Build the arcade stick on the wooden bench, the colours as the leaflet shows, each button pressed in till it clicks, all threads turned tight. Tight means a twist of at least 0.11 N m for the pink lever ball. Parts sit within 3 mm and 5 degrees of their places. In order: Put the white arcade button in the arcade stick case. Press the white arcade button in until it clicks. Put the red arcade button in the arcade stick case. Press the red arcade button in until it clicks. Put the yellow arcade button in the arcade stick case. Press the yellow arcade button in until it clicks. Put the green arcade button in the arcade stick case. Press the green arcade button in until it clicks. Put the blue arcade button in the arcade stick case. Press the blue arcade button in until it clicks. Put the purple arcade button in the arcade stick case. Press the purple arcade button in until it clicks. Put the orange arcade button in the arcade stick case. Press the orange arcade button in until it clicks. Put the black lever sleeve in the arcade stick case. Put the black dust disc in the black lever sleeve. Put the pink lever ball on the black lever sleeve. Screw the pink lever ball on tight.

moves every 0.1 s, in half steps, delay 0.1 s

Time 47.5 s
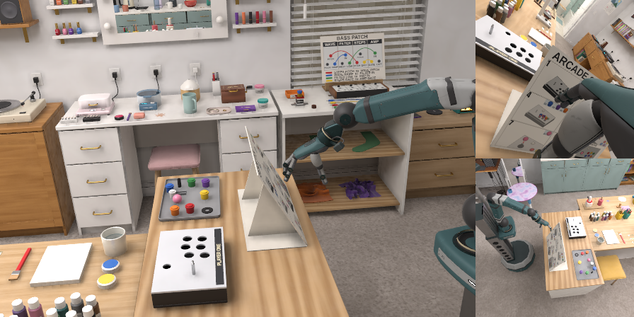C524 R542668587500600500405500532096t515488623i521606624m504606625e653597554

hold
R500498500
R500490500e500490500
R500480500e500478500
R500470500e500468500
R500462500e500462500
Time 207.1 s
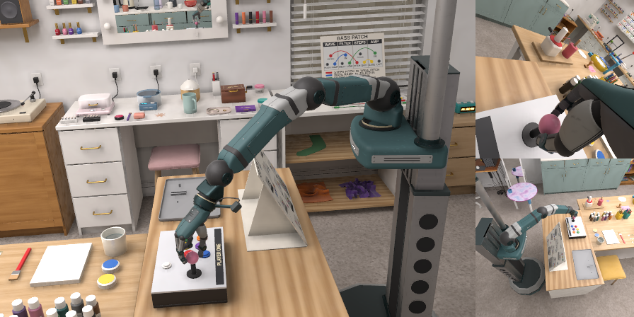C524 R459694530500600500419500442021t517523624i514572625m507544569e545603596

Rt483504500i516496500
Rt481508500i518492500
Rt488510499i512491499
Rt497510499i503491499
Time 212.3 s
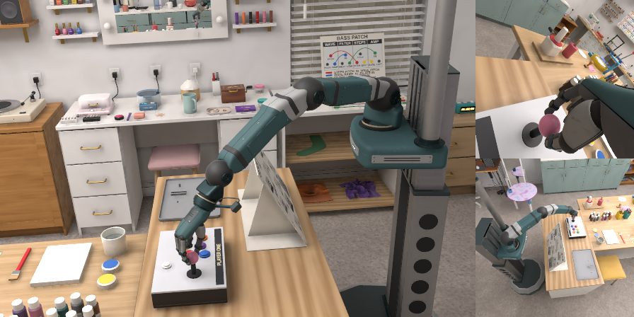C524 R459694530500600500419500442013t505528624i525567625m507544569e545603596

Rt511508498i494492498
hold
Rt504498500i497502500
Rt502495500i498505500
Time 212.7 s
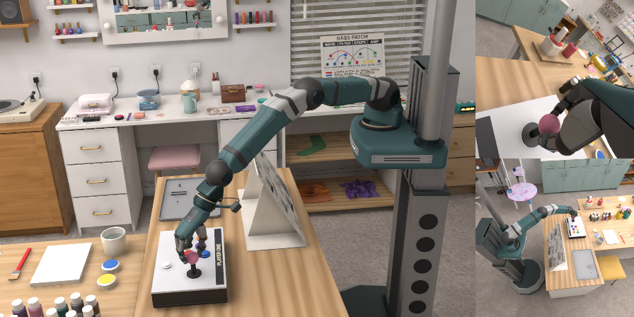C524 R458694530500600500419500442016t515525625i515569625m507544569e545603596

Rt500495500i500504500
Rt492497500i507502500
Rt484502500i515497500
Rt481508500i518493500
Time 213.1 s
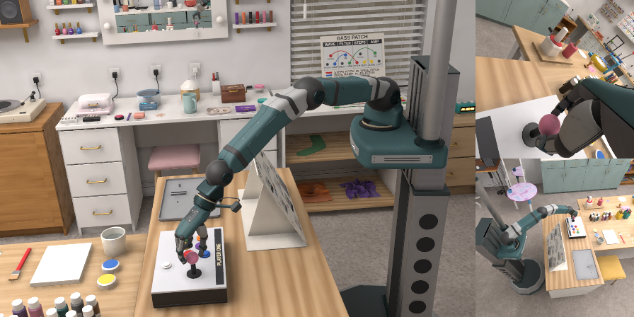C524 R459694530500600500419500442023t515521625i516573625m507544569e545603596

Rt486510499i513491499
Rt495510499i505491499
Rt503510499i497490498
Rt508510499i494490498
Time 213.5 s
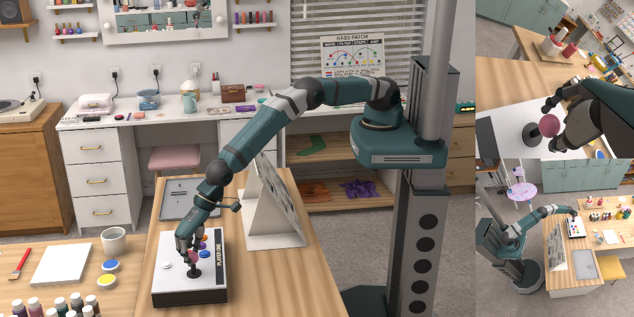C524 R459694530500600500419500442010t496530624i534564625m507544569e545603596

Rt509506500i495493499
Rt509504500i495494499
Rt509504500i494495498
Rt510504499i492496497
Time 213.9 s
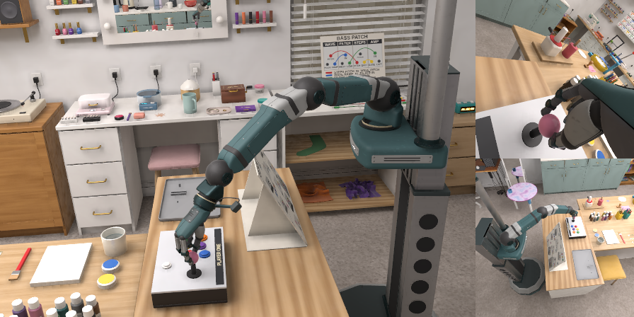C524 R459694530500600500419500442007t499532624i532562625m507544569e545603596

Rt511504499i491496498
Rt513505498i491495498
R499500503t513506498i492494498
Rt512508498i493492498
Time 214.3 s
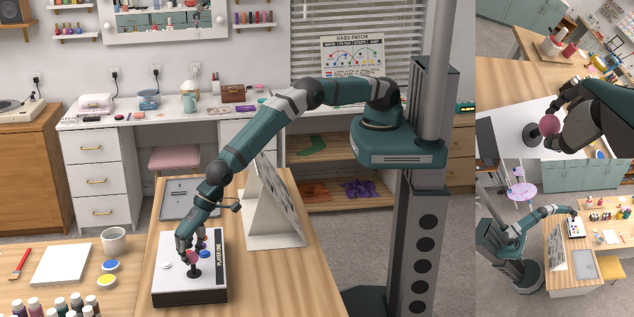C524 R459694530500600500419500442014t507527624i523567625m507544569e545603596

Rt509509498
Rt504499500i496501500
Rt502496500i498504500
Rt501495500i499504500
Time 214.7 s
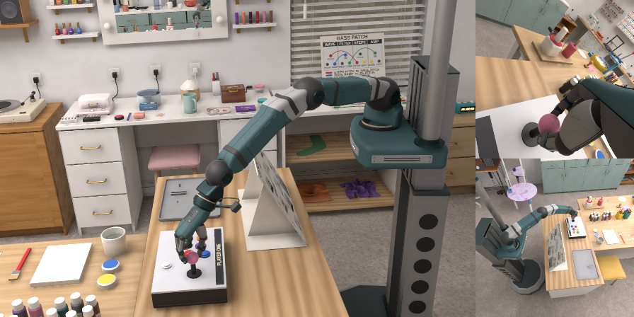C524 R458694530500600500419500442017t516525624i515570625m507544569e545603596

R500500500t496496500i504503500
Rt487500500i512499500
Rt481505500i517494500
Rt482509500i516491500
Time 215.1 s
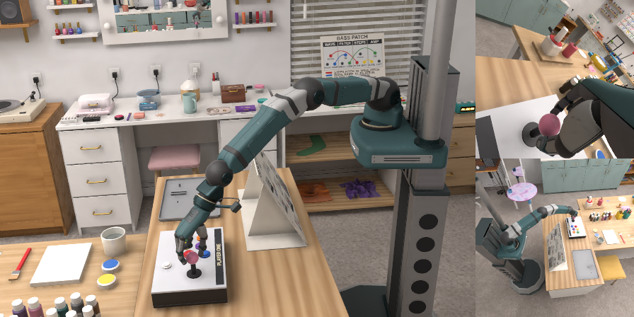C524 R459694530500600500419500442023t515521624i517573625m507544569e545604596

Rt491510499i508491499
Rt501511500i500491499
Rt507511499i495490498
Rt509507500i494492498
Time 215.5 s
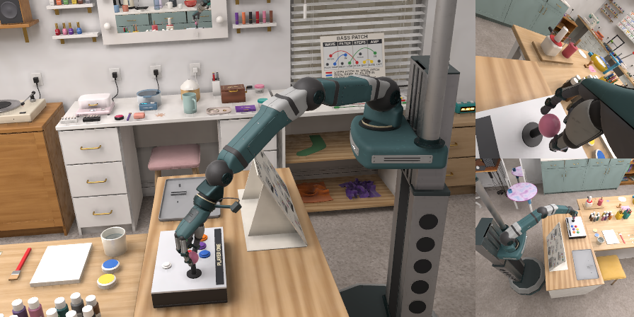C524 R459694530500600500419500442008t496531624i533563625m507544569e545604596

Rt508505500
Rt509504500i494495498
Rt510504499i494495498
Rt511504499i492496498
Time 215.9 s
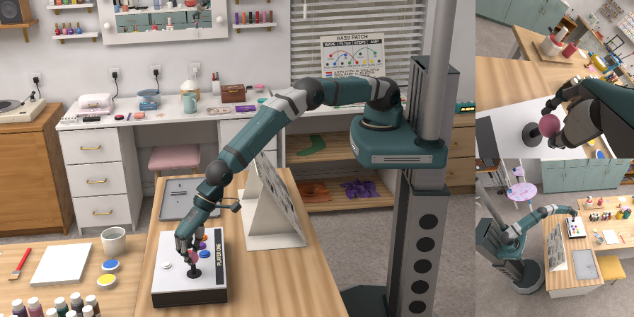C524 R458694530500600500419500442007t499532624i531562625m507544569e545604596

Rt512504498i491495498
Rt513505498i491494498
Rt512507498i492493498
Rt510508498i494492498
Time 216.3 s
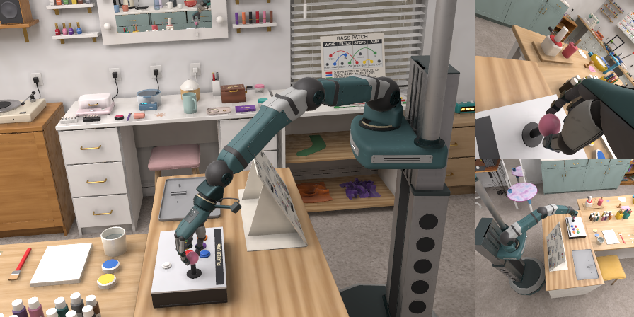C524 R458694530500600500419500442015t508527624i522568625m507544569e545604596

Rt506499500i496501500
Rt504497500i498503500
Rt502495500i499505500
Rt498496499i501504499
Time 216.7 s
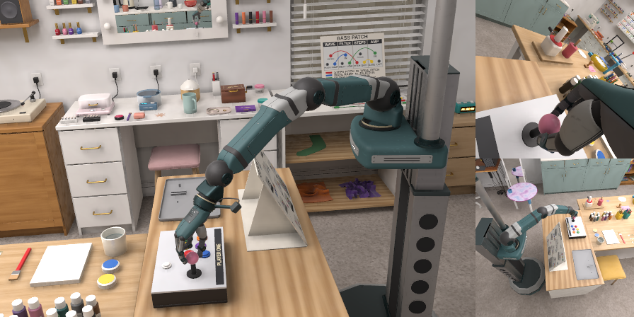C524 R458694530500600500419500442019t516524625i515570626m507544569e545604596

Rt490498500i508501500
Rt483504500i516496500
Rt481509500i518492500
Rt488510500i512491500
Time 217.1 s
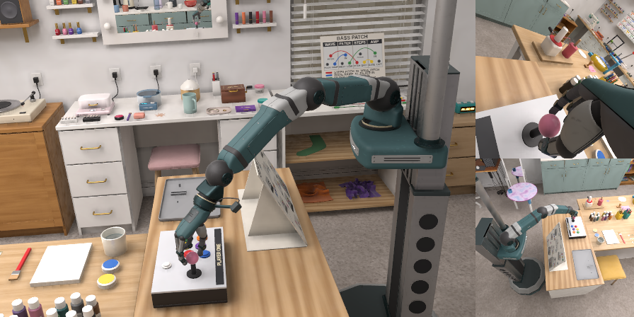C524 R459694530500600500419500442024t511520624i520573625m507544569e545604596

Rt497510499i503491499
Rt505511499i496490498
Rt508510499i494490498
Rt508505500i494493498
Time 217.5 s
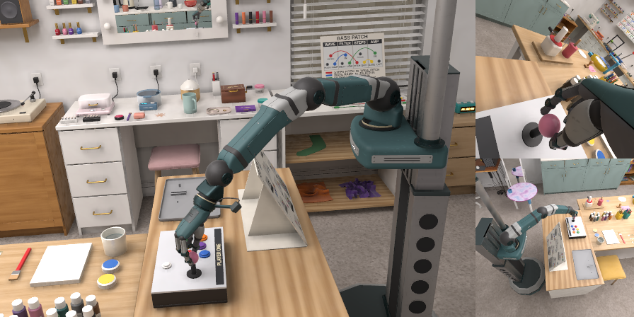C524 R459694530500600500419500442006t497533624i533562625m507544569e545604596

Rt508504500i494494498
Rt510503500i494495498
Rt511504499i493496498
Rt512504499i491496498
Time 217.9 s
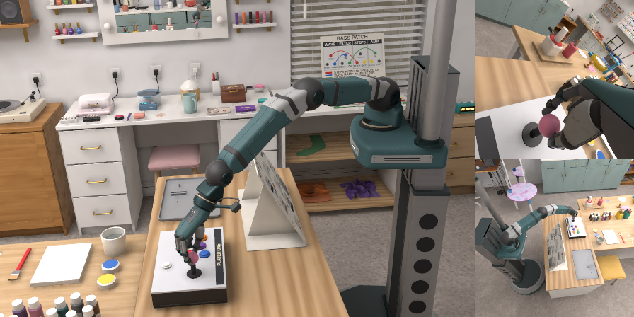C524 R458694530500600500419500442008t500531624i530563625m507544569e545604596

Rt513505498i491495498
Rt512506498i491493498
Rt511508498i493492498
Rt509509498
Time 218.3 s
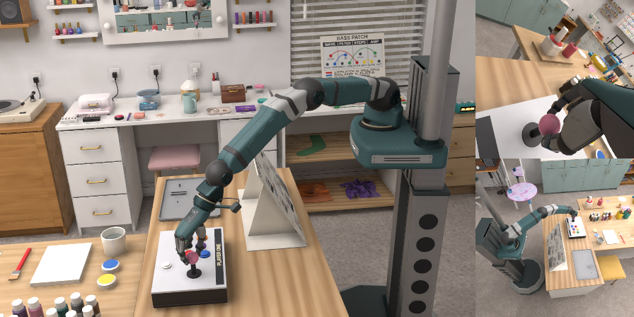C524 R458694530500600500419500442015t510526624i520568625m507544569e545604596

Rt504498500i497501500
Rt502495500i499504500
Ri500505500
Rt494497500i505503500
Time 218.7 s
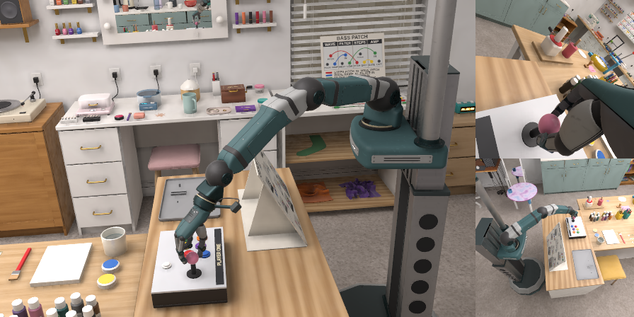C524 R458694530500600500419500442019t517523625i514571625m507544569e545604596

Rt485501500i513499500
Rt481506500i518493500
Rt483509499i515491499
Rt493510499i507491499
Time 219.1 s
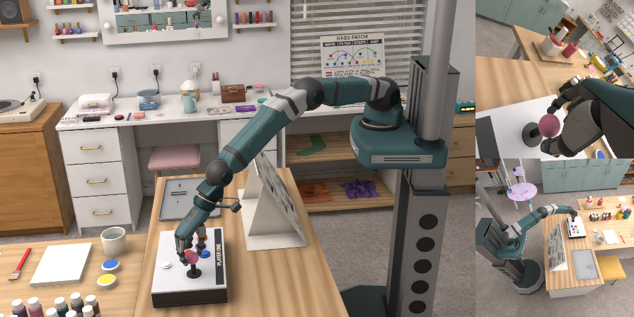C524 R459694530500600500419500442022t507521625i523573626m507544569e545604596

Rt502511500i498491499
Rt508511500i494490499
Rt509506500
Ri495494498
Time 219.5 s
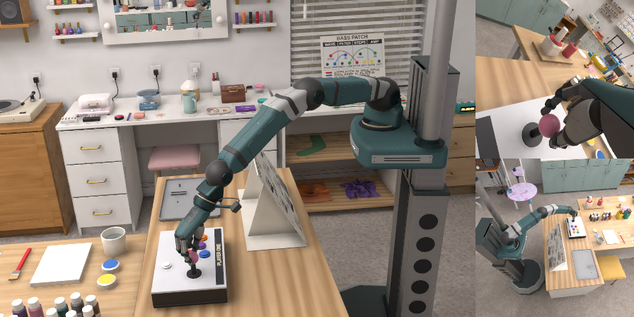C524 R459694530500600500419500442006t497533624i533562625m507544569e545604596

Rt509504500i494495498
Rt510504499i493495497
Rt512504499i492496498
Rt512504498i491495498
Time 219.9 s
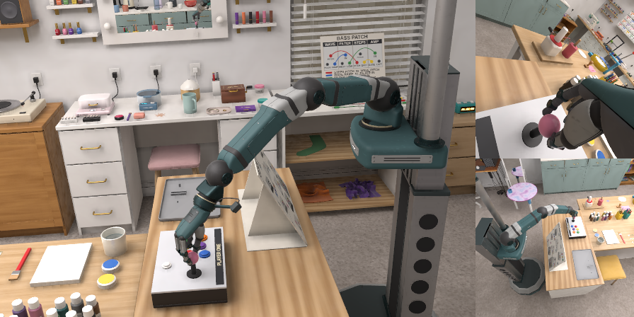C524 R459694530500600500419500442009t501530625i529564625m507544569e545604596

Rt513505498i491494498
Rt512507498i492493498
Rt510508498
Rt505499500i496501500
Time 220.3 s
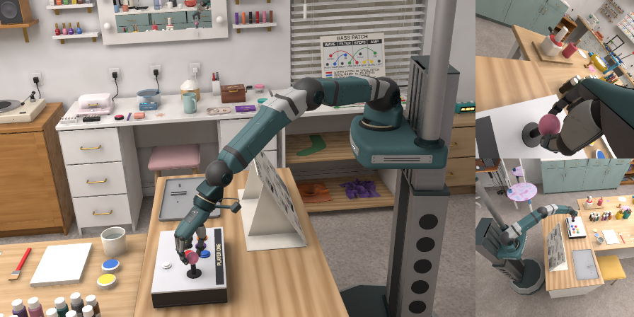C524 R458694530500600500419500442016t510526624i519568625m507544569e545604596

Rt503497500i498503500
Rt502495500i499505500
Rt498496500i503503500
Rt489499500i510501500
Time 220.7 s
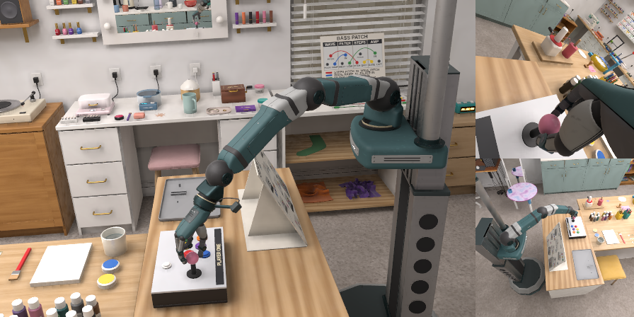C524 R459694530500600500419500442021t517523625i514572625m507544569e545604596

Rt482505500i517495500
Rt481509499i517492499
Rt489510499i510491499
Rt498510499i501491499
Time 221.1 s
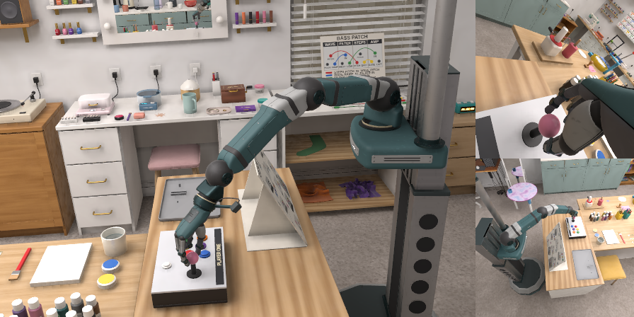C524 R459694530500600500419500442020t503523625i528571626m507544569e545604596

Rt506510500i495490499
Rt508509500i494490499
Rt508505500i495493498
Rt509504500i495495498
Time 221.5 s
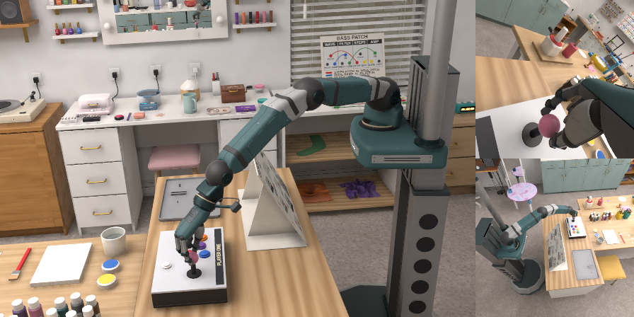C524 R459694530500600500419500442005t498533624i532562625m507544569e545604596

Rt510503500i493495498
Rt511503499i492496498
Rt512504498i491495497
Rt513505498i491494497
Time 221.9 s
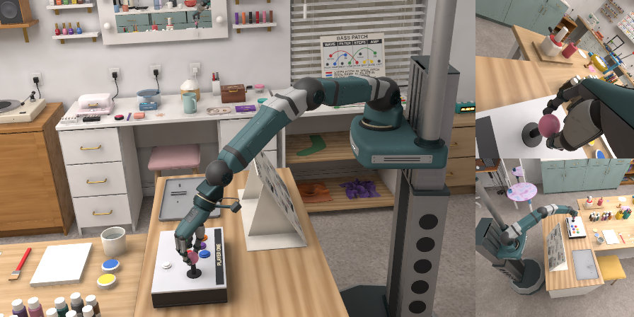C524 R458694530500600500419500442011t502529624i528565626m507544569e545604596

Rt512507498i492493498
Rt511508498i494492498
hold
Rt504498500i497502500
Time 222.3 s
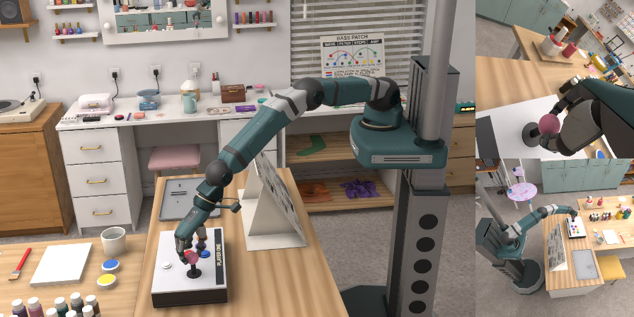C524 R458694530500600500419500442016t513526624i517569625m507544569e545604596

Rt502495500i498505500
Rt500495500i500505500
Rt493497500i507502500
Rt485502500i515497500
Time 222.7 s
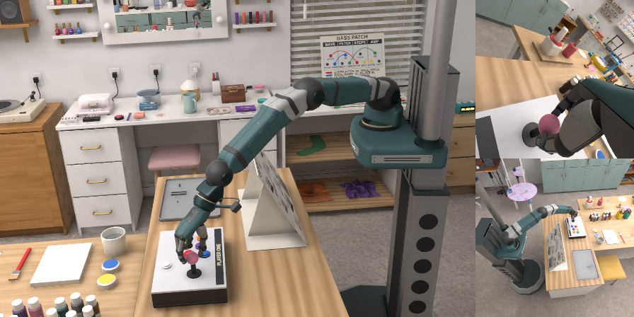C524 R459694530500600500419500442022t517522624i514573625m507544569e545604596

Rt480507500i518492500
Rt485510500i513491500
Rt495510499i505491499
Rt504511499i497490498
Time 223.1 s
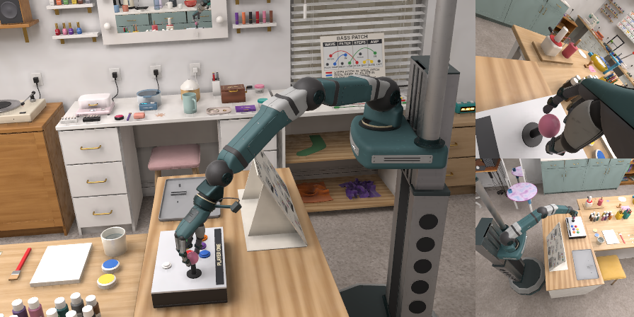C524 R459694530500600500419500442015t497526625i533567625m507544569e545604596

Rt508511499i494490498
Rt508505500
Rt509504500i495494499
Rt510503500i494495498
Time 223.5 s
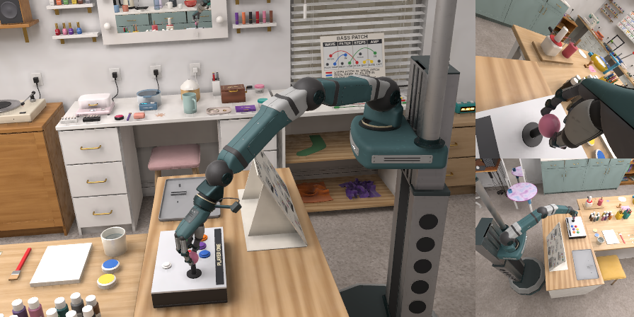C524 R459694530500600500419500442005t498533624i532562625m507544569e545604596

Rt510504499i492496498
Rt511504499i491496498
Rt512505498i491495498
Rt513506498i492494498
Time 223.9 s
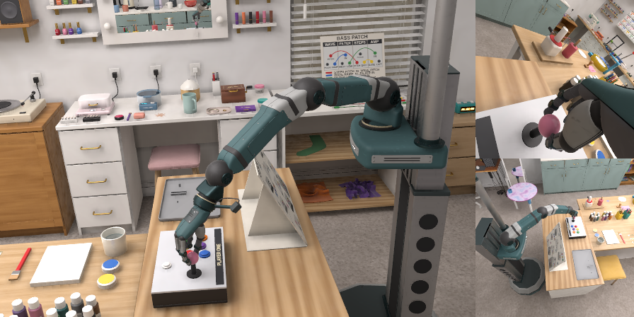C524 R458694530500600500419500442012t504528624i526566625m507544569e545604596

Rt512508498i493492498
hold
Rt505499500i497501500
Rt503496500i498504500
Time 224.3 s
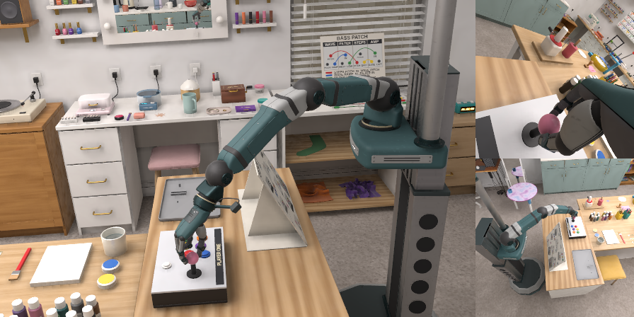C524 R458694530500600500419500442016t515525625i516569625m507544569e545604596

Rt502495500i499505500
Rt496496499i504503499
Rt487500499i512499499
Rt481506500i517494500
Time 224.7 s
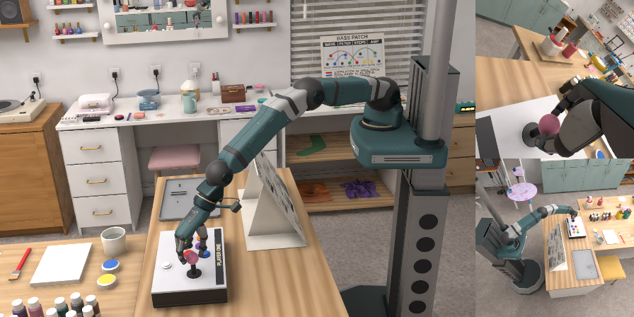C524 R459694530500600500419500442023t516521624i515573625m507544569e545604596

Rt482509500i516492500
Rt491510500i508491500
Rt501510500i500491499
Rt507511499i494490498
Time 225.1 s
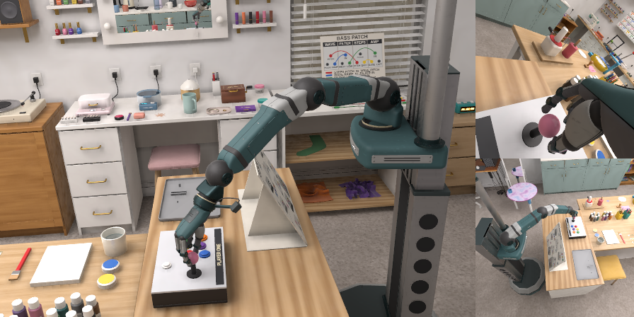C524 R459694530500600500419500442012t496528624i534566625m507544569e545604596

Rt509507500
Rt508505500i495494499
Rt509504500i495494498
Rt510504499i493495498
